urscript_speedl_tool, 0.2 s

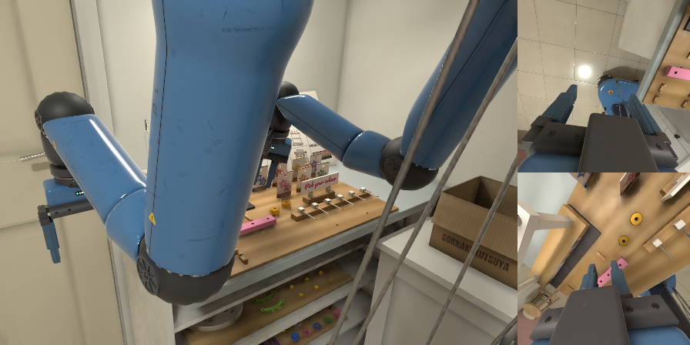R 17 360 845, -19 97 13, 98 20 -7, 27. L -287 351 527, 0 100 0, 82 0 57, 94. Base. Camera 483, 1 37 93, 100 -2 0

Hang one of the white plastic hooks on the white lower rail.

speedl(in_tool([0.005, 0.111, 0.029, 0.02, 0.30, -0.64]), a=5) # right
rq_move(183) # right
speedl(in_tool([0.000, 0.000, 0.000, 0.00, 0.00, 0.00]), a=5) # left
rq_move(0) # left
set_base([0.000, 0.000, 0.00])
